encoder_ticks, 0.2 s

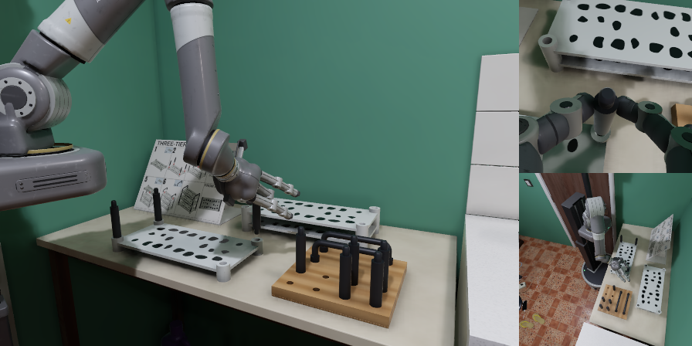R joints 33 37 -9 139 96 66 -101, 513 -139 156, 74 30 -60, 38 -93 1, 16, tips 0 -21 174, 30 102 173, 0 18 176, -30 95 176. Torso joints 881. Camera -94 -797 410, 67 71 -20, 72 -69 -2
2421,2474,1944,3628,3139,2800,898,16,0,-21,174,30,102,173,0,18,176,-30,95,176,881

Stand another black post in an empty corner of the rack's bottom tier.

2420,2484,1946,3625,3140,2803,890,1,0,-6,168,30,100,174,0,-9,164,-30,96,176,881
